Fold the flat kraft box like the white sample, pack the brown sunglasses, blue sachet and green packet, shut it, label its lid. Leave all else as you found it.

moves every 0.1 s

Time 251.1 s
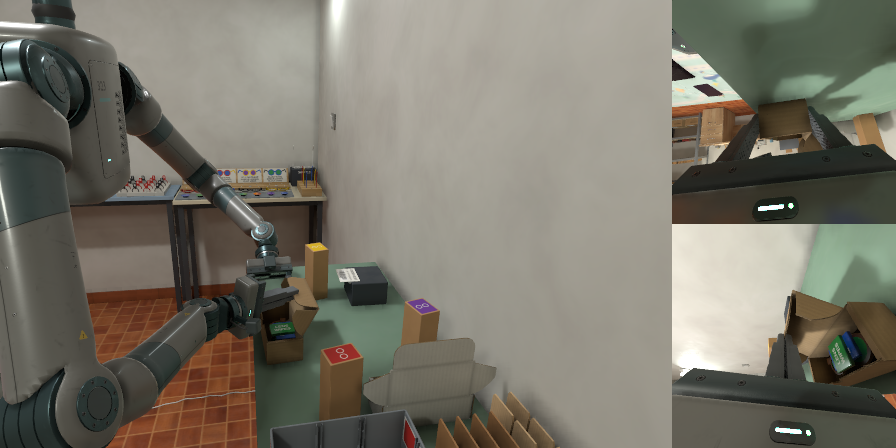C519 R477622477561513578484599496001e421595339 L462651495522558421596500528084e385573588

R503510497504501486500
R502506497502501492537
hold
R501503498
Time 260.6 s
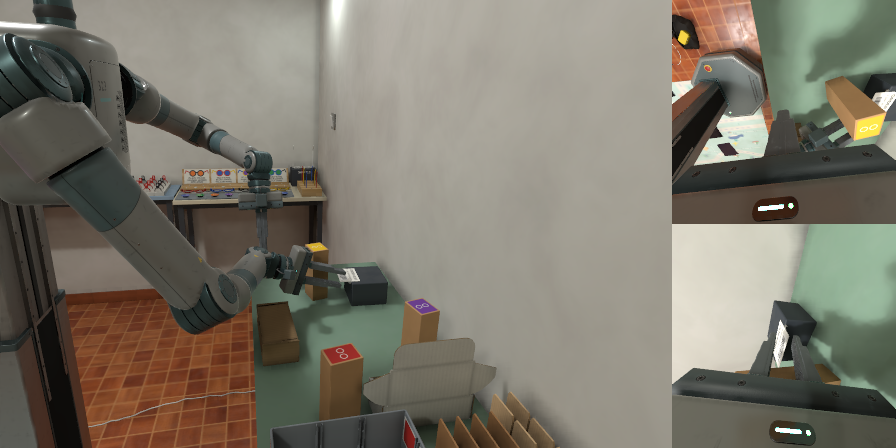C519 R507636528585534540469594486030e441597414 L448621538509594467596500527000e378538608

hold
R499500498500500500470
hold
hold
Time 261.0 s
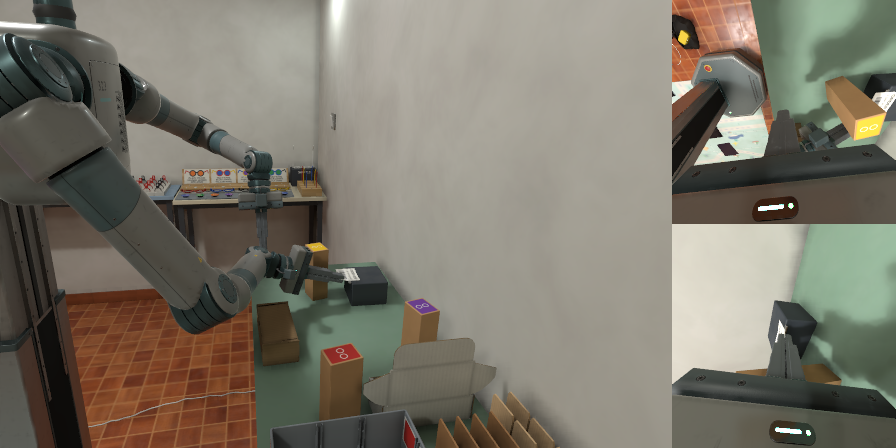C519 R507636528585534540469594486000e441597414 L448621538509594467596500527000e378538608

hold
hold
R497500498
R495499497
R492496496
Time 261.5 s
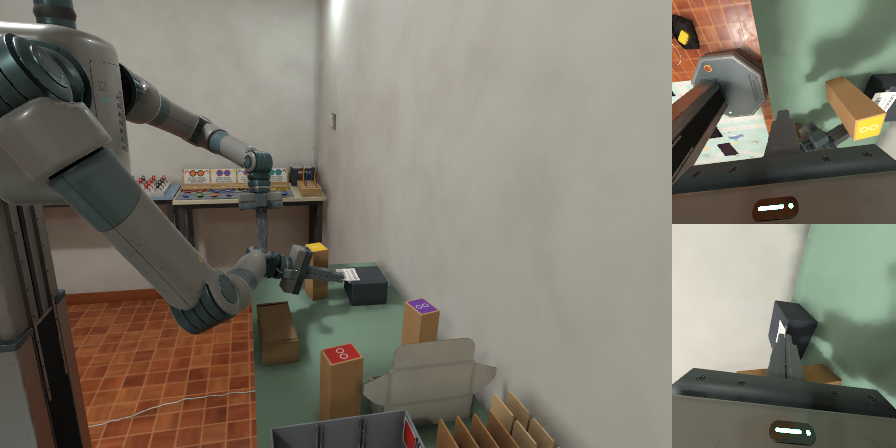C519 R507636528585534540470594486000e441597414 L448621538509594467596500527000e378538608

R490493494
R491490492
R495491493
R498495495
